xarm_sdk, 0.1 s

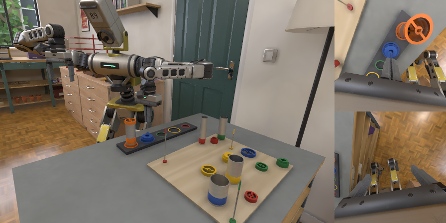R 312 -139 264, 0 0 -100, 0 -100 0, 110. L 306 312 114, 0 0 -100, -21 -98 0, 2. Base. Camera 1043 619 427, -91 -27 -32, -30 95 4
right.set_servo_cartesian([311.6, -138.9, 263.6, -179.9, 0.0, -0.1])
right.set_gripper_position(850)
left.set_servo_cartesian([305.8, 311.9, 113.6, -180.0, -0.1, -12.3])
left.set_gripper_position(16)
base.move(0.0, 0.0, 0.0)

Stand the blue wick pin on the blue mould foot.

left.set_servo_cartesian([305.7, 310.5, 106.6, -180.1, -0.2, -12.3])
left.set_gripper_position(0)
